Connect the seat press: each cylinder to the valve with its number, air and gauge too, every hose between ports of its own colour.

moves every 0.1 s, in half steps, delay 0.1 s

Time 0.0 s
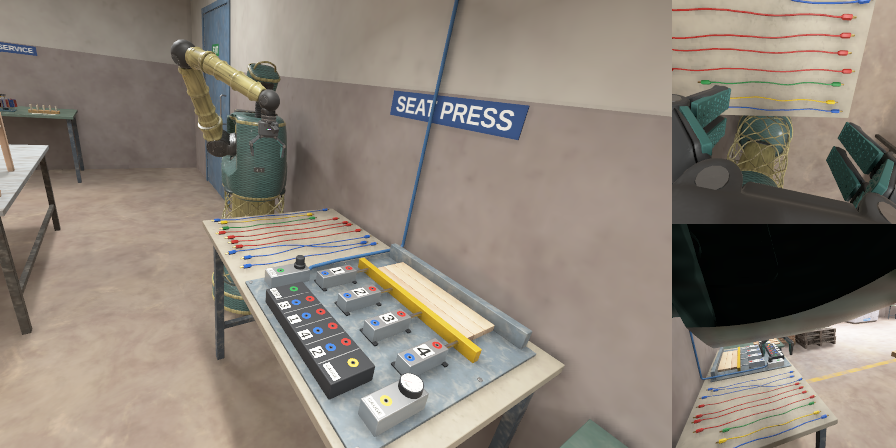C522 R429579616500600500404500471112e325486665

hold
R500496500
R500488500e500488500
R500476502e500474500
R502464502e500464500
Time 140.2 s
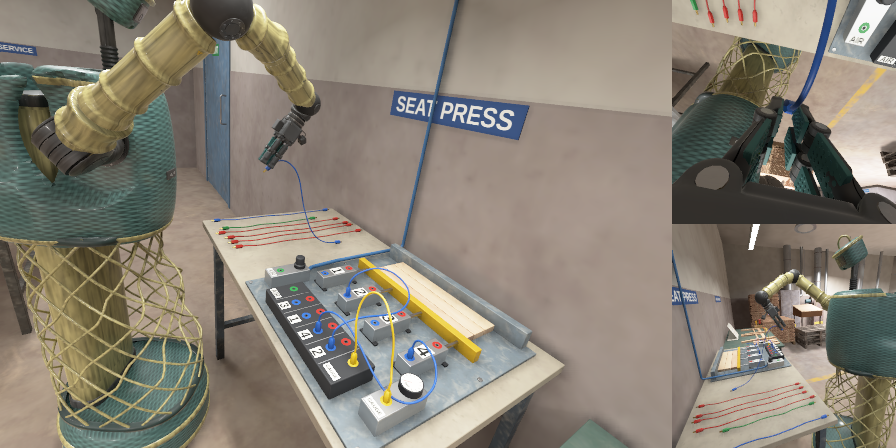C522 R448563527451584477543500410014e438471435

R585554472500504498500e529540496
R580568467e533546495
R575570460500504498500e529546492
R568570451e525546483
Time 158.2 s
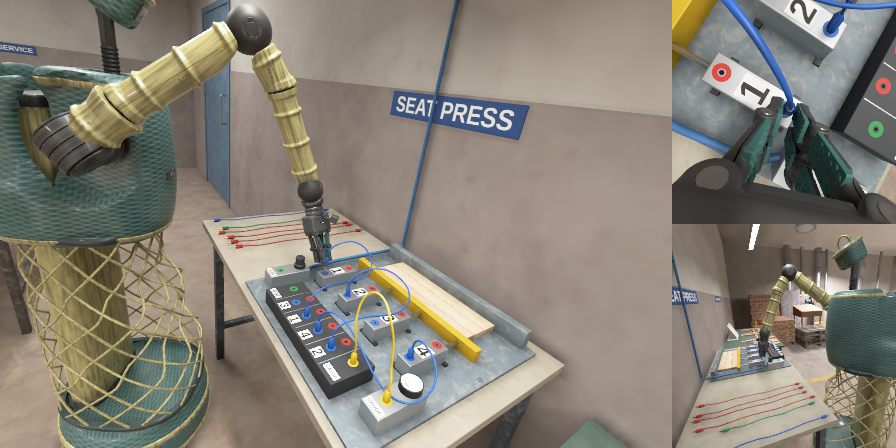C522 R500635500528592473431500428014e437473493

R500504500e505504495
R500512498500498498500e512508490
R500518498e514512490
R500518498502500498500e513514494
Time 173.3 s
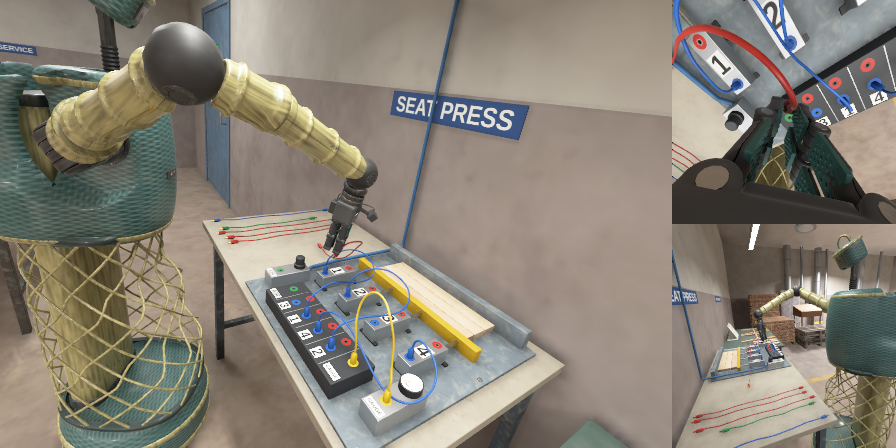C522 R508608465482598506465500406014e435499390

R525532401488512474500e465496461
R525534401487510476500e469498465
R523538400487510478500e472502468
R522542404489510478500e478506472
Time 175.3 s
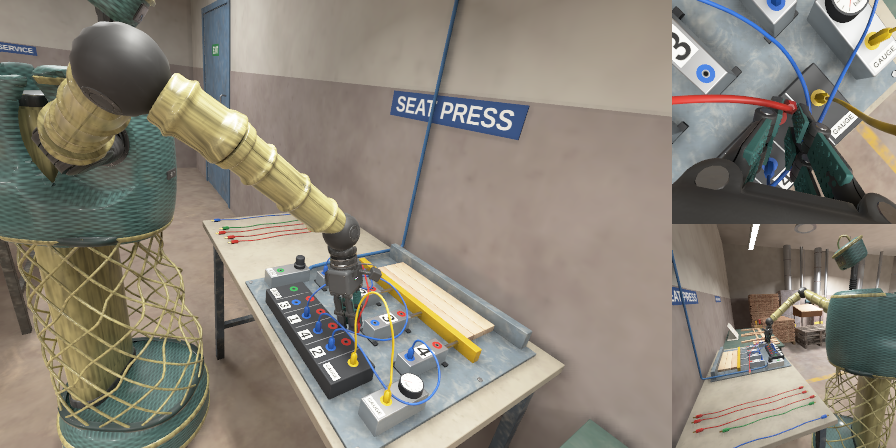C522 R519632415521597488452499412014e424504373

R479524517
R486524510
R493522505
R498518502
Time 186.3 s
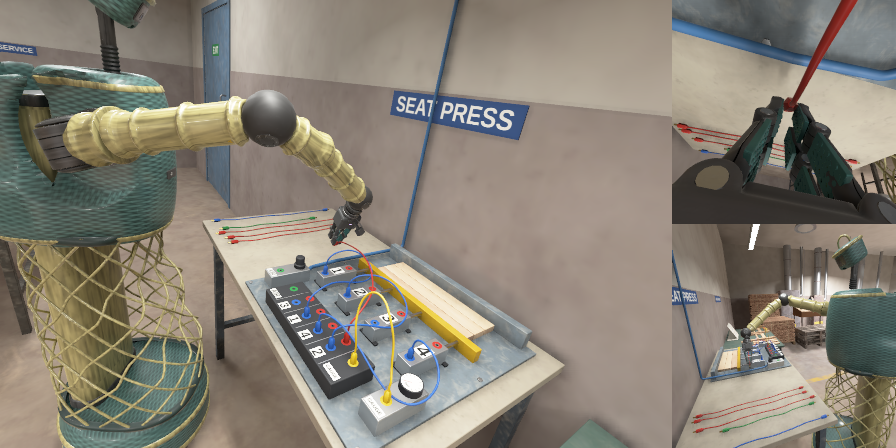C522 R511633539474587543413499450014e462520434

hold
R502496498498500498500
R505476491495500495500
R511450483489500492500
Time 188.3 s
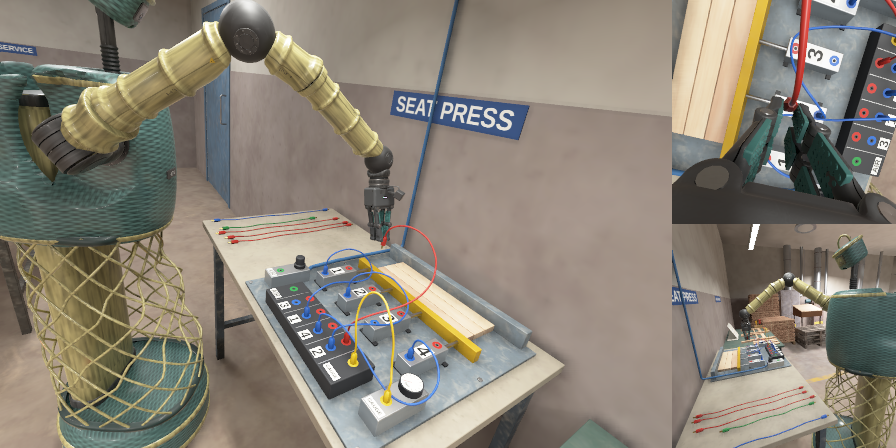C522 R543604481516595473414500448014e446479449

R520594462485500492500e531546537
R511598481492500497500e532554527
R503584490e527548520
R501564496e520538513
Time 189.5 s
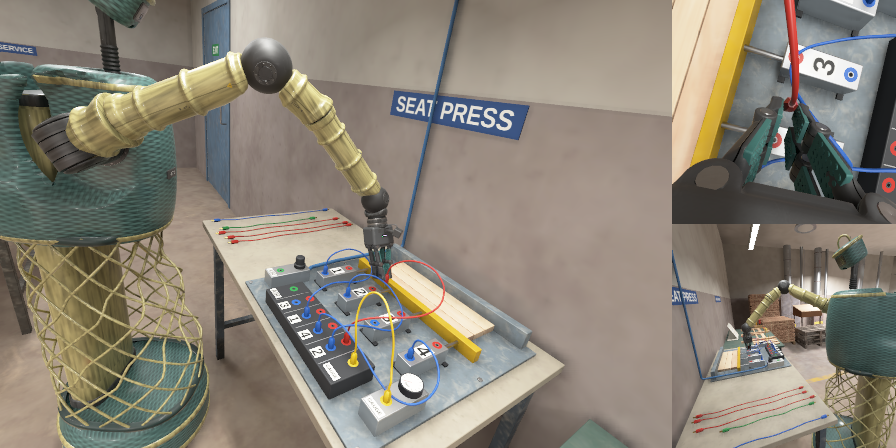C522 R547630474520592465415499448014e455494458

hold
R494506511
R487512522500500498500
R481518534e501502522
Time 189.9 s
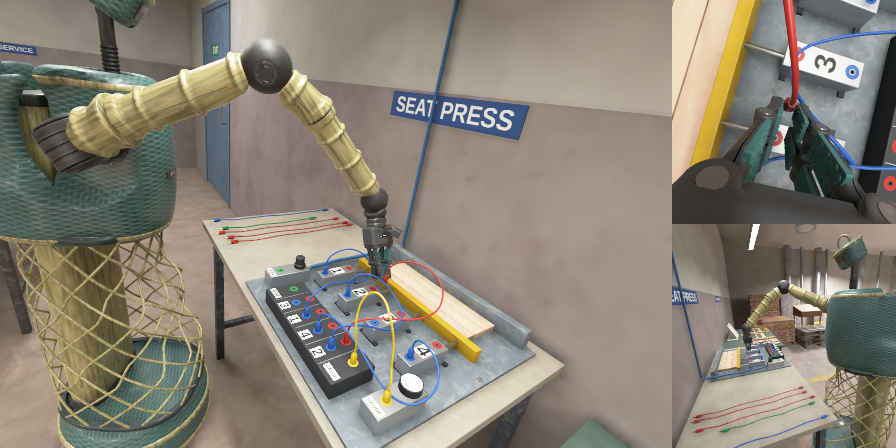C522 R546631475520592466415499448014e455494459

R478520537
R479524535
R481524532502500498500
R487524522
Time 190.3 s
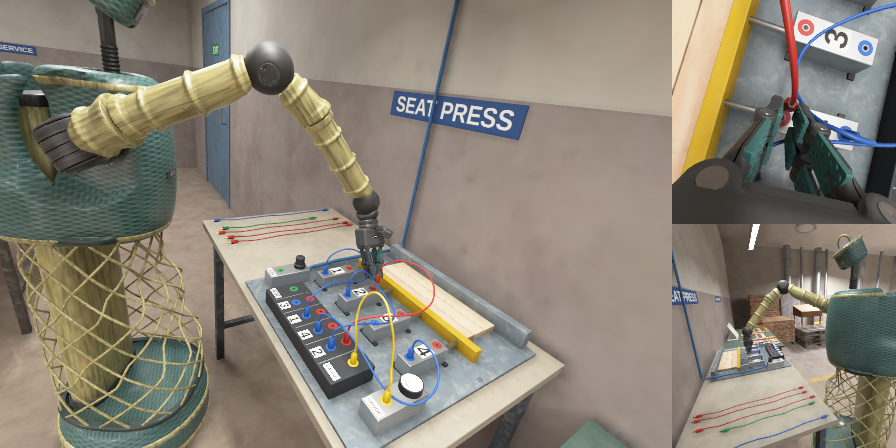C522 R541636483521591466415500448014e456495465

R495522509
R500520502
R500518500
R500512500
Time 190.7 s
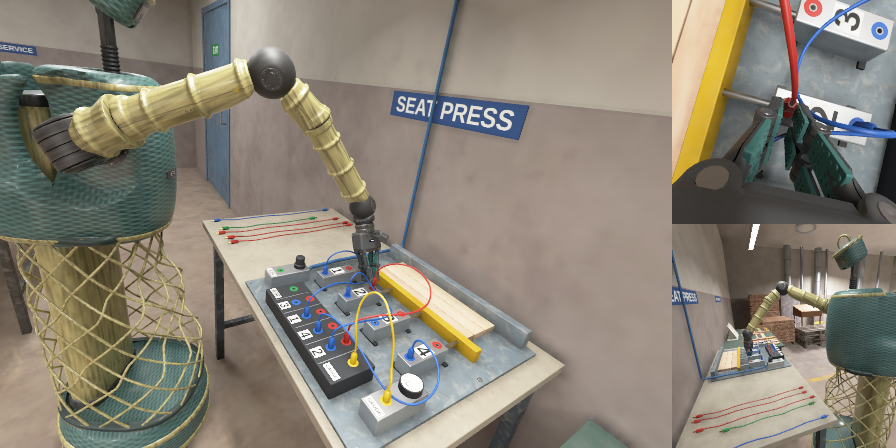C522 R540641485521592466414501448014e457497468

R500510502e505510497
hold
hold
hold
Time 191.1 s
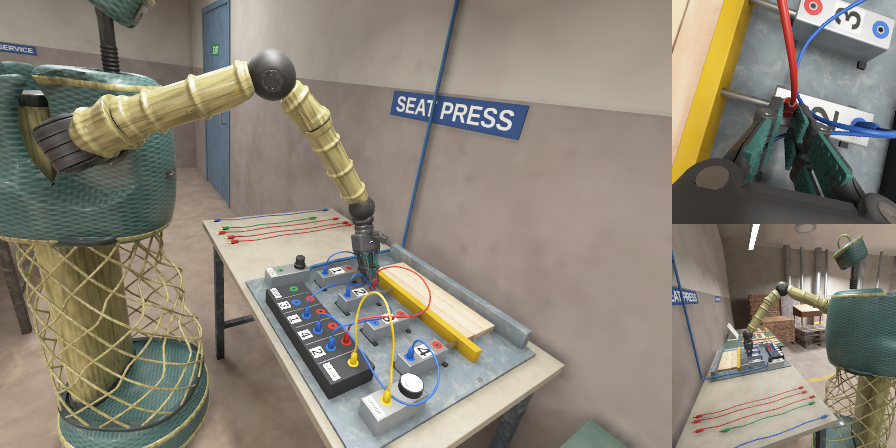C522 R540642485522591465414501448014e457498469

hold
hold
R500516500
R500526500
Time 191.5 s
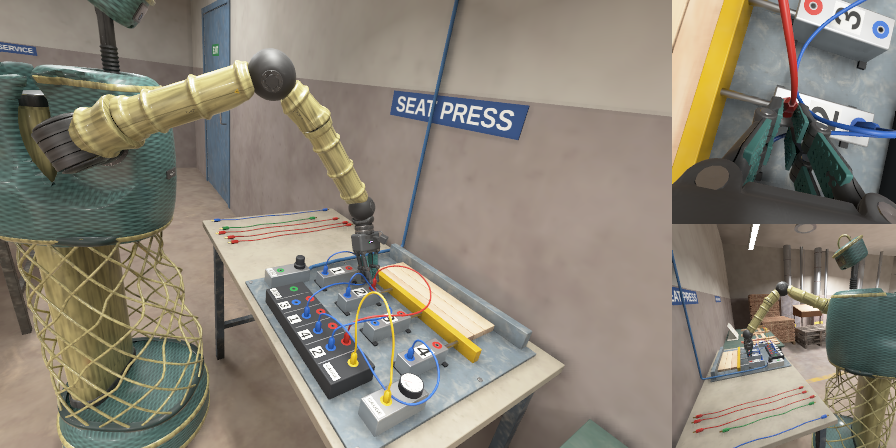C522 R540642485522591465414501448014e457498468

R500532500
R498534500
R498542500504498503500
R498546498
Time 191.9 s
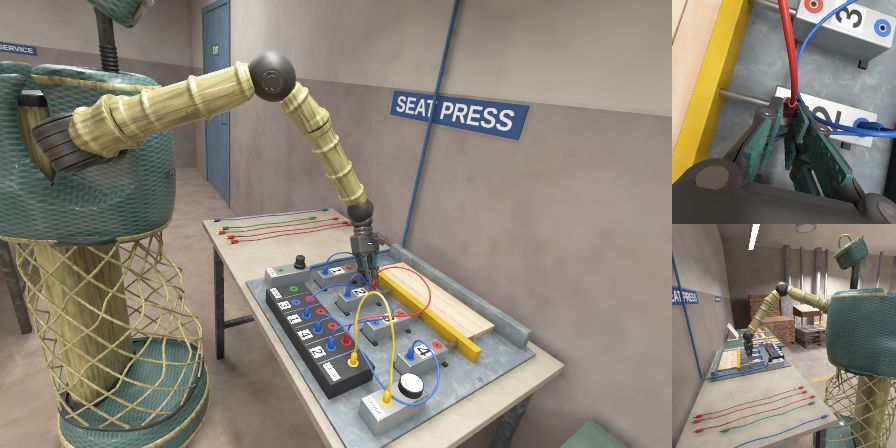C522 R540643485524590464414502448014e457499471

hold
hold
R500524500
R500512500
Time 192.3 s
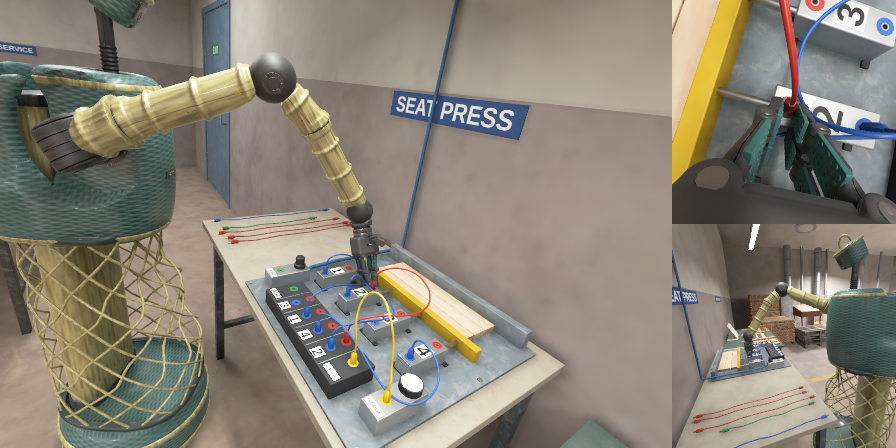C522 R540644485524590463415501448014e457500472

R502502500e502500470
R502492502
R502490502
hold
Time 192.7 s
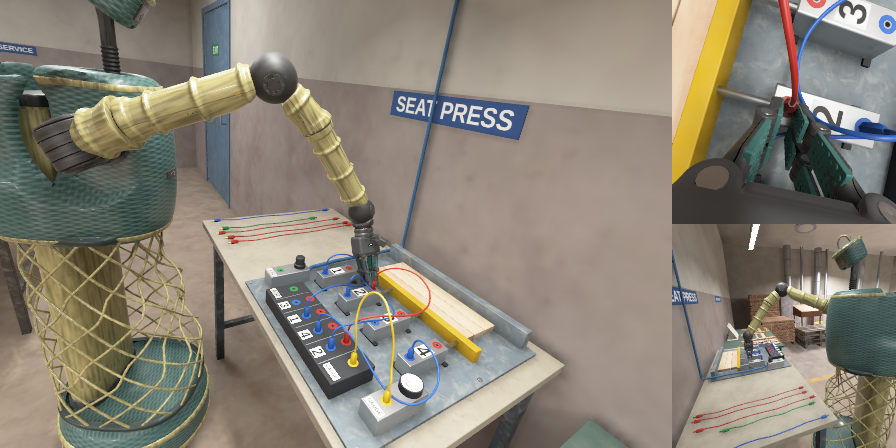C522 R540644485521591466415500448014e458500469

hold
R498498502500500500500
hold
hold
hold
R500498500
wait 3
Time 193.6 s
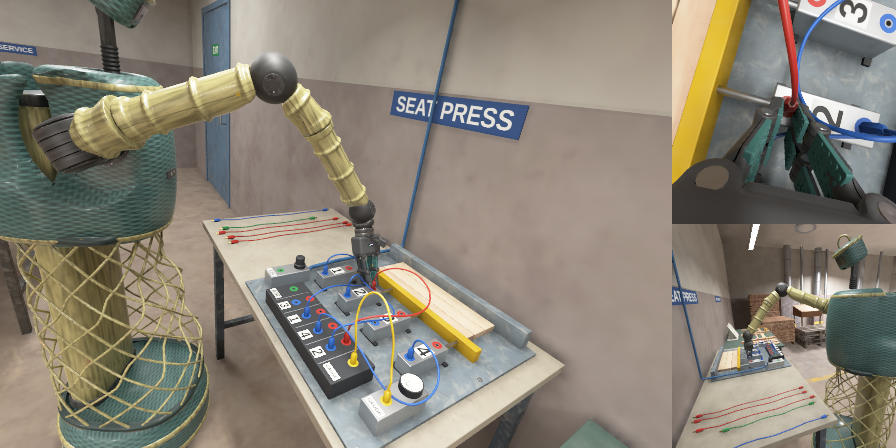C522 R540644485521592466415500448014e458500468

R500498500500500500510
hold
hold
R498502502
R498494502
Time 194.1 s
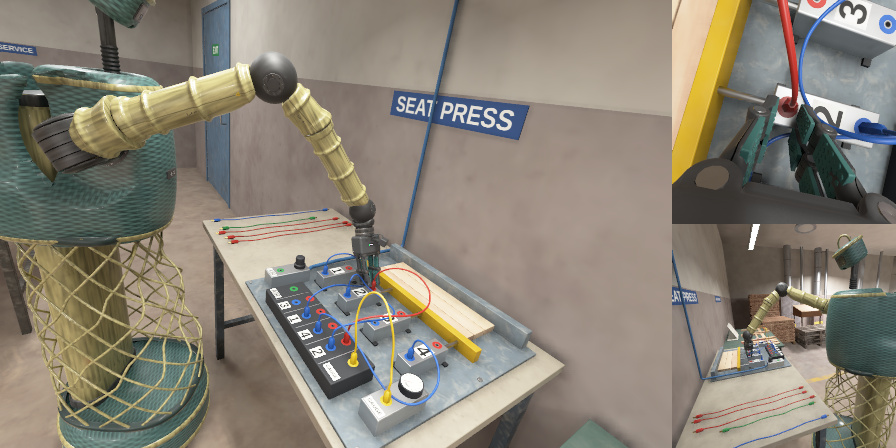C522 R540644485521592466415500448024e458500468

R500464500498500500500
R502432500498500500518
R500408502e475446478
R498400502500498502500e470442469
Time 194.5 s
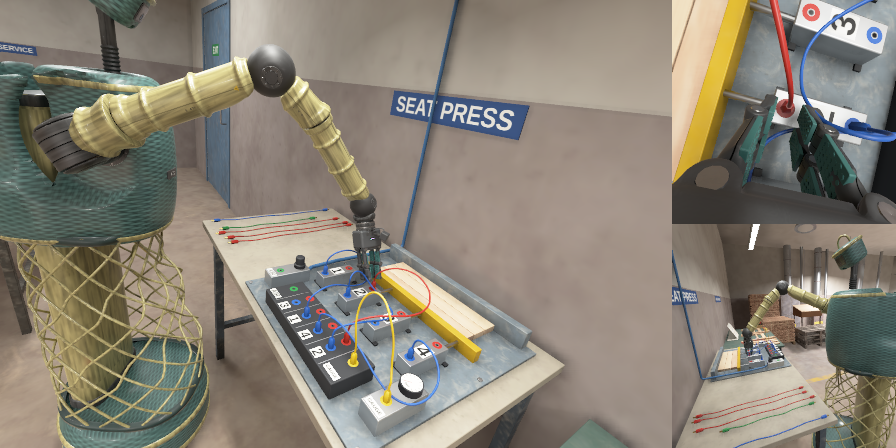C522 R540636485521591465415500448035e455494468

R496398501502496502500e467440467
R493396505505494505500e466442457
R486396514511488510500e465448438
R477404519516482513500e467456424
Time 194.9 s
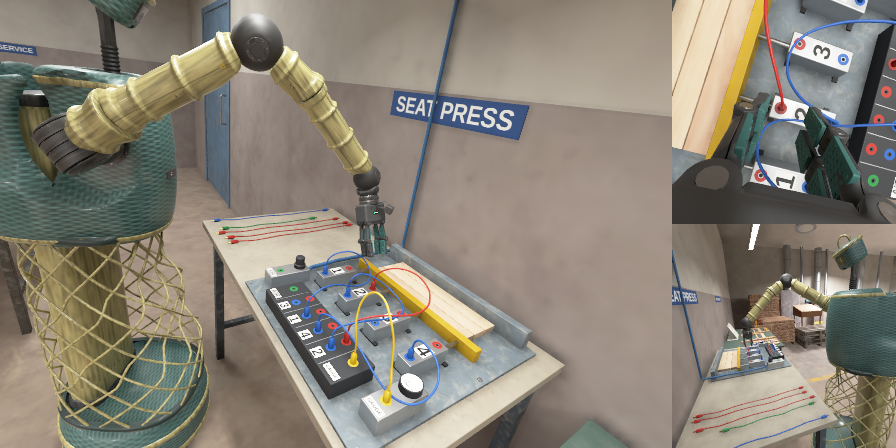C522 R540613485521592468416500445042e448481459

R463416529520478515500e468466416
R449428541521476519500e472478417
R433452555523474522500e481492426
R426474562523472524500e491506436
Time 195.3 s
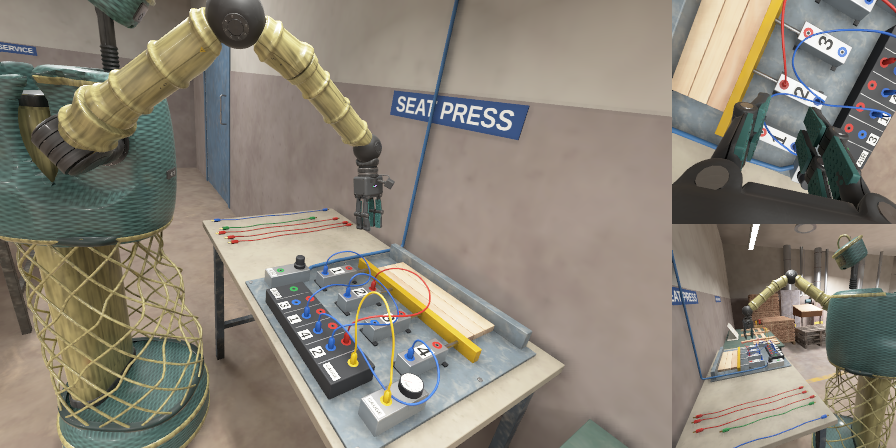C522 R532595492514598484426499433042e441473443

R422500563521470525500e506522448
R424516562520472527500e514534458
R427528558518472527500e523546465
R429532556516472527500
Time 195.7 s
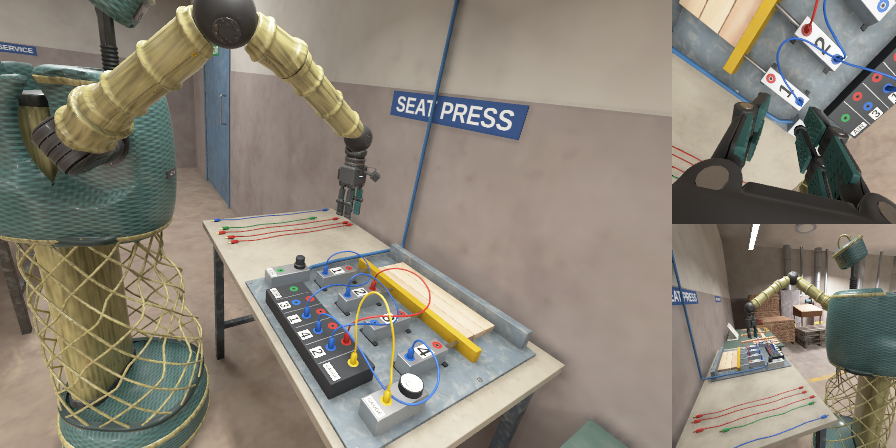C522 R515592505498600501443499418042e441476432

R431536555516472529500
R432536553514472530500
R434538553514472530500e538564500
R434538553512474530500e539566508
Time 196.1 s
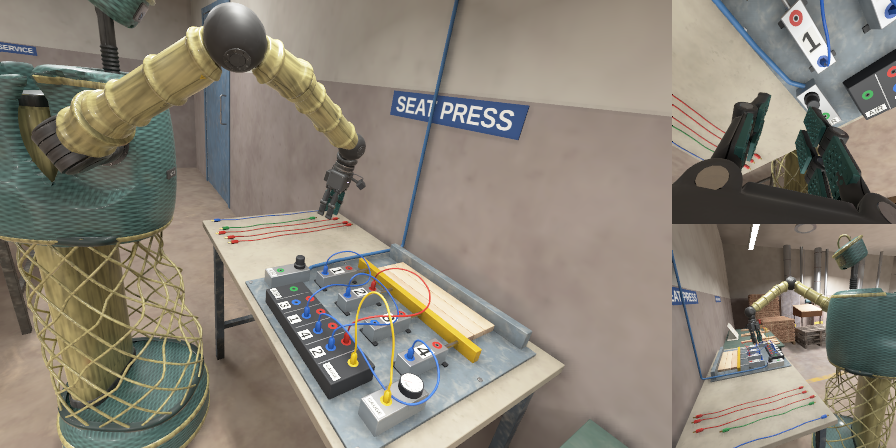C522 R499599517476597509462499408042e447486429

R434538551510474530500e538564520
R432536551507472531500e538564530
R432534551506472531500e537562540
R434534551504472531500e535562548
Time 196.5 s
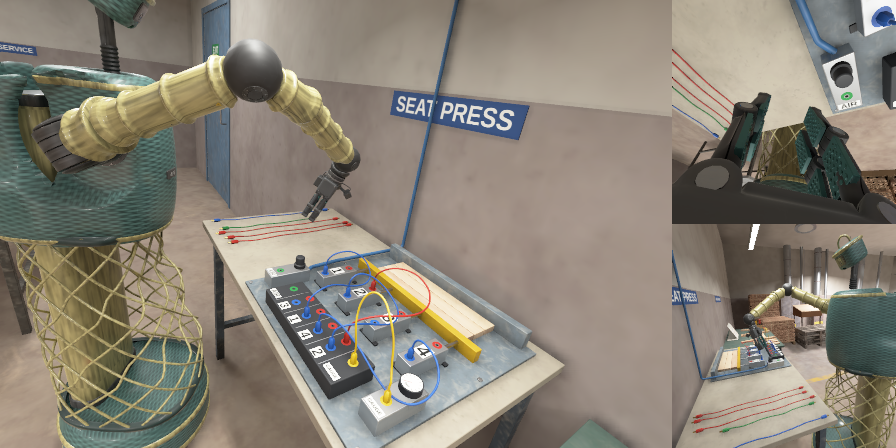C522 R484606528453588508482499402042e455500433

R434534549502472531500e534564556
R434534549502474531500
R432534549500474530500
R432534549498472530500
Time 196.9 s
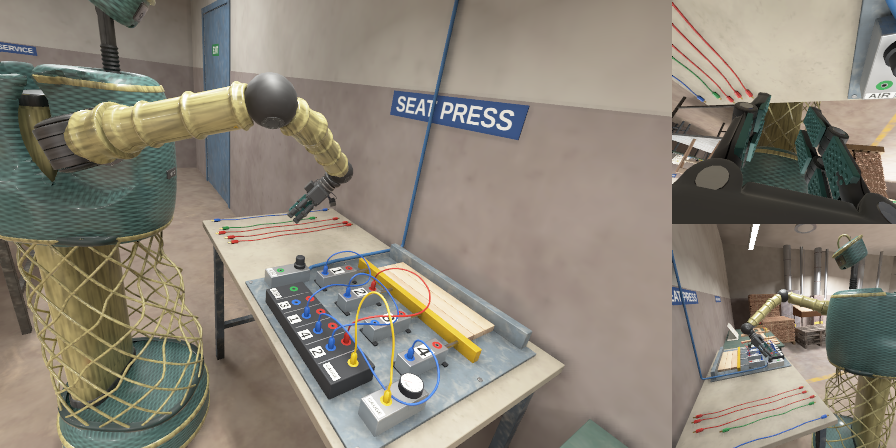C522 R470614539434575497504499400042e462513445

R428536552495472532500e520570582
R427538554493472531500e517578589
R425540554492472529500e510574595
R423540555492472529500e503572602
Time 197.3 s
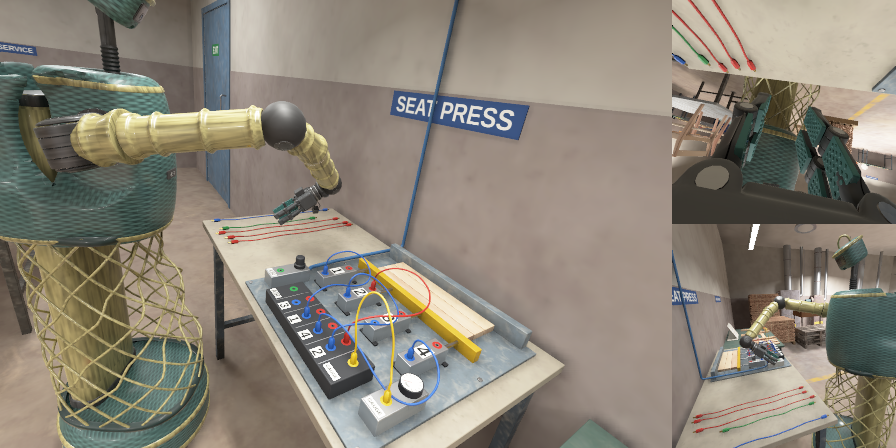C522 R454622550420557479526499403042e467528464

R421542555490474527500e497574603
R423544553488476525500e491580600
R426548548489478523500
R431550542491482519500
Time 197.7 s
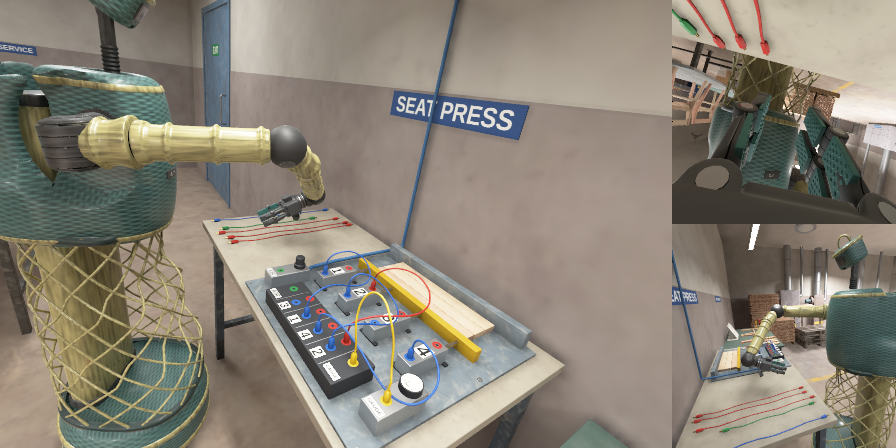C522 R437631562417537458545499411042e466545486

R445544530494488511500
R461536520497492506500
R481518507
R494506501500500500500
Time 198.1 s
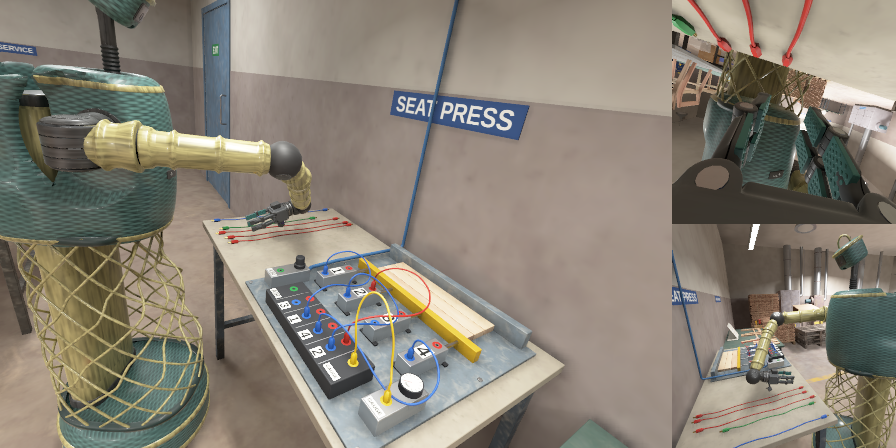C522 R425641569419526448554500416042e462557501

hold
hold
R490510497500500500486e501512492
R477524491
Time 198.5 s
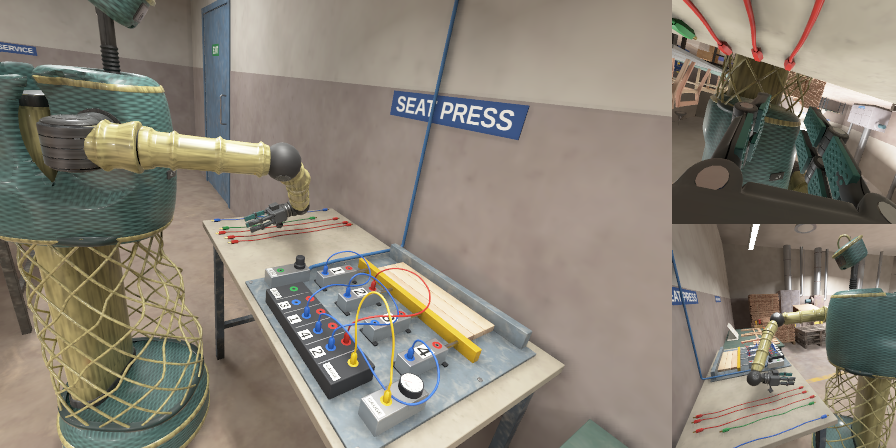C522 R424641569419526447554500416042e462557501

R468536485
R464540487
R465536489500498502500
R470532487
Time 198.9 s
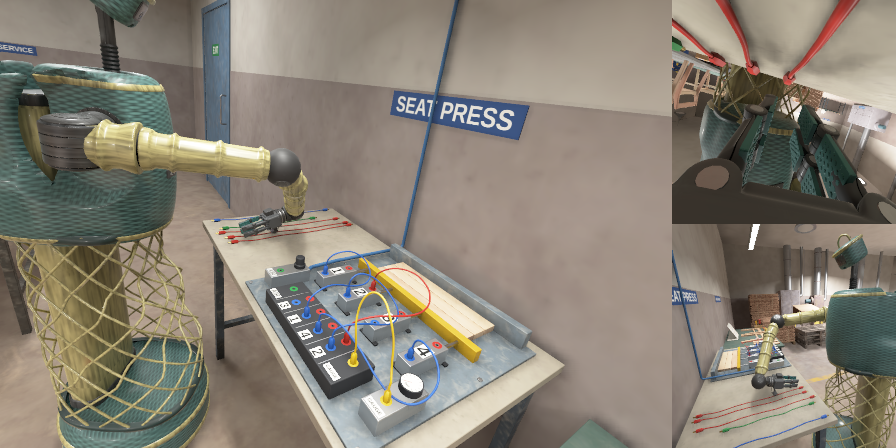C522 R417649566419526447555500416028e462562500

R477526489e501520494
R483520491
R487516494
R490510497
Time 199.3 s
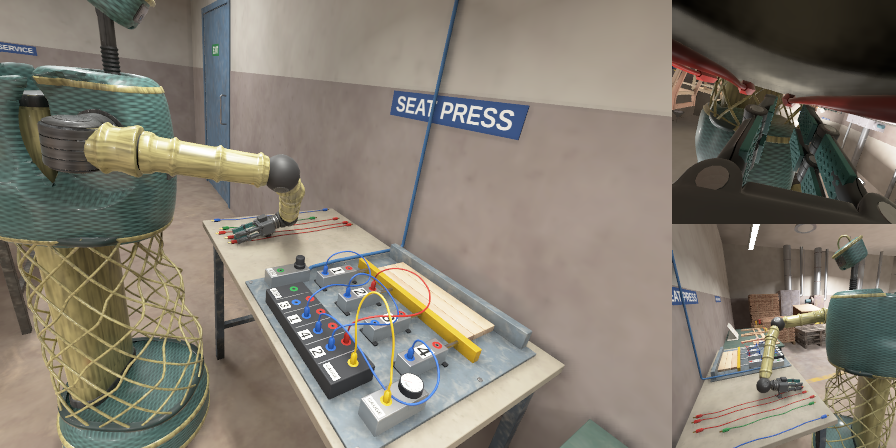C522 R412655564419525447555500417028e462566500

R494506499
hold
hold
R498502500500500500490
